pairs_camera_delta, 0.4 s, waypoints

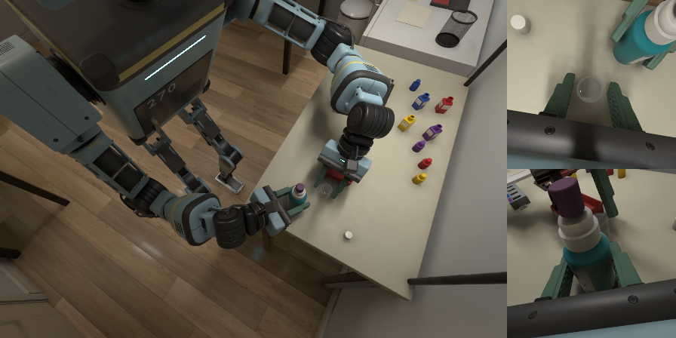R 122 76 629, 84 -27 46, 48 77 -42, 45. L 196 52 633, -26 75 61, -80 -52 30, 43. Base. Camera 1442, -6 -45 -89

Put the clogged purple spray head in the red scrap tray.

R: position x=+0 y=+4 z=+9 rotation rx=-0.5 ry=-0.8 rz=+0.3 grip=-11 | L: position x=-25 y=-33 z=-81 rotation rx=+0.0 ry=+1.1 rz=+2.0 | base forward=+0 left=+0 turn_left=+0.0
